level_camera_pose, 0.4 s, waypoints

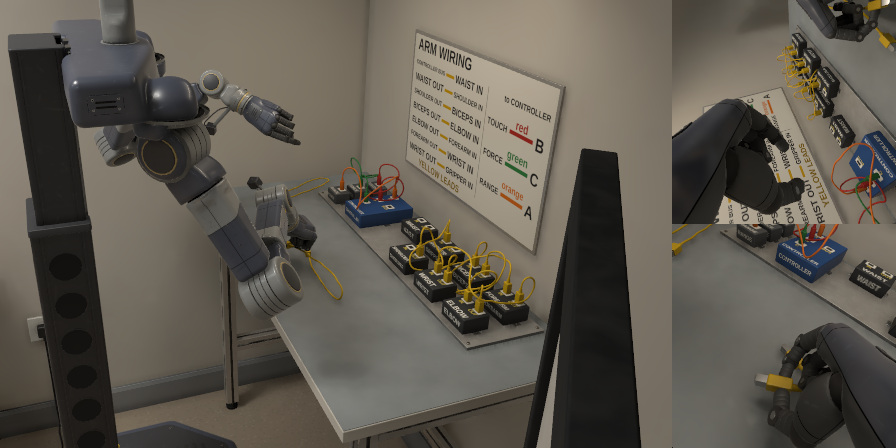R -90 801 1530, -26 92 28, 74 0 67, 2, tips 18 34 106, 21 56 109, 6 44 68, -10 40 61, -21 40 55. L -91 584 1715, 78 53 33, -39 0 92, 20, tips 15 -23 124, 15 -71 126, 6 -44 74, -10 -41 66, -21 -39 60. Base. Camera 1637, 1 43 90, 100 -3 0
R477700632474592528574500567002t500500500i500500500m500500500r500500500l500500500 L477646679578553533461500592020t500500500i500500500m500500500r500500500l500500500 B500500500

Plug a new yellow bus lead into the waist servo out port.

R479692631492599510574500567001t501512493i501487491m500500496r500500497l500500498
